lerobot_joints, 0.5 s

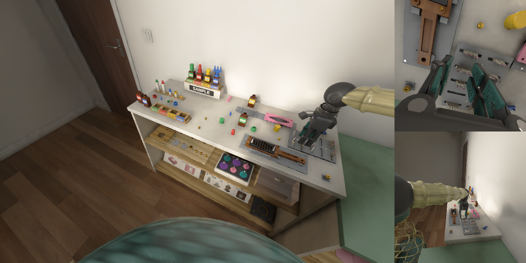R joints 130 62 42 111 -78 -73 -31, 674 -406 77, 1 0 -100, 94 -34 1, 39. Torso joints 593. Base. Head 10 45. Camera 130 12 593, 69 12 -71, 17 -99 0
{"j1.pos": 129.9, "j2.pos": 62.0, "j3.pos": 41.8, "j4.pos": 110.8, "j5.pos": -77.6, "j6.pos": -72.8, "j7.pos": -31.0, "grip.pos": 35, "t1.pos": 592.6, "forward.pos": 0.0, "left.pos": 0.0, "turn_left.pos": 0.0, "pan.pos": 9.6, "tilt.pos": 45.3}

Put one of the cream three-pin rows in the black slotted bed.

{"j1.pos": 130.3, "j2.pos": 64.6, "j3.pos": 40.0, "j4.pos": 108.1, "j5.pos": -78.6, "j6.pos": -73.6, "j7.pos": -35.4, "grip.pos": 38, "t1.pos": 592.7, "forward.pos": 0.1, "left.pos": 0.0, "turn_left.pos": 0.0, "pan.pos": 9.6, "tilt.pos": 45.3}
